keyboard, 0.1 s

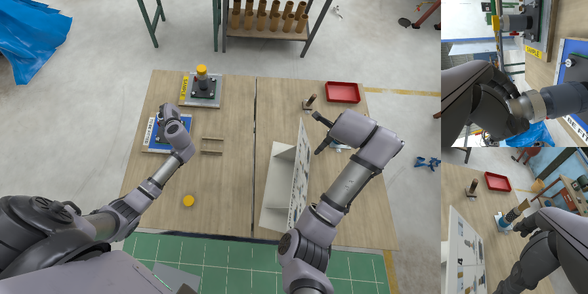R 367 607 251, -4 99 -13, 80 11 59, 96, tips 15 -12 123, 26 105 124, 5 106 125, -16 106 122, -40 102 103. L -251 743 431, -75 60 28, -34 2 -94, 32, tips 17 -22 124, 22 -70 126, 5 -68 125, -12 -43 56, -28 -40 51. Base. Camera 924, 0 93 36, 100 0 0

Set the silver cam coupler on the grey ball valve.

L> f4 x15
